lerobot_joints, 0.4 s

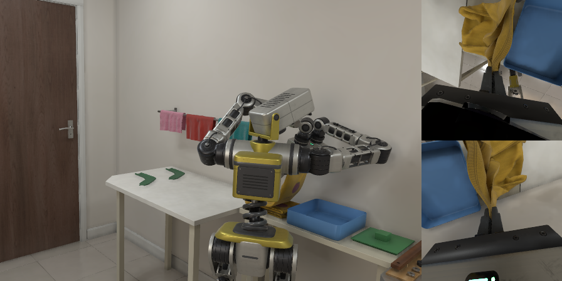R joints 98 58 -76 118 98 -89 -88, 414 -187 269, 23 22 -95, 48 82 30, 4. L joints 136 -18 -103 87 125 -84 63, 303 -119 270, 23 22 -95, -48 -82 -31, 3. Torso joints 398. Base. Camera -1454 -164 649, 96 24 -16, 25 -97 4
{"right_j1.pos": 98.1, "right_j2.pos": 58.4, "right_j3.pos": -75.7, "right_j4.pos": 117.8, "right_j5.pos": 98.3, "right_j6.pos": -89.0, "right_j7.pos": -87.6, "right_grip.pos": 3, "left_j1.pos": 136.2, "left_j2.pos": -17.9, "left_j3.pos": -102.7, "left_j4.pos": 86.7, "left_j5.pos": 125.2, "left_j6.pos": -84.2, "left_j7.pos": 62.8, "left_grip.pos": 3, "t1.pos": 397.9, "forward.pos": 0.0, "left.pos": 0.0, "turn_left.pos": 0.0}

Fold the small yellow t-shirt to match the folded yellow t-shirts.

{"right_j1.pos": 98.7, "right_j2.pos": 57.3, "right_j3.pos": -75.3, "right_j4.pos": 116.9, "right_j5.pos": 98.6, "right_j6.pos": -89.7, "right_j7.pos": -87.2, "right_grip.pos": 1, "left_j1.pos": 136.4, "left_j2.pos": -16.9, "left_j3.pos": -102.4, "left_j4.pos": 87.0, "left_j5.pos": 125.2, "left_j6.pos": -84.8, "left_j7.pos": 62.2, "left_grip.pos": 0, "t1.pos": 397.9, "forward.pos": 0.1, "left.pos": 0.0, "turn_left.pos": 0.0}
